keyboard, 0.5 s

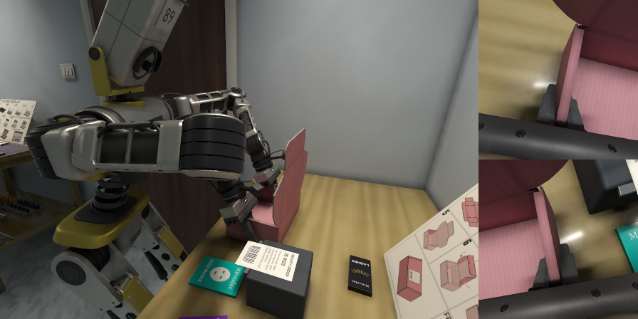R 39 414 527, 41 89 -20, -45 0 -89, 9. L 138 413 729, 43 88 -21, -44 0 -90, 9. Base. Camera 436, 0 34 94, 100 1 0

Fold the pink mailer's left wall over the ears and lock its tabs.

R> a7 r31 w4 i2 e1 j4 z15 L> a6 r29 w3 i2 e1 j3 z15
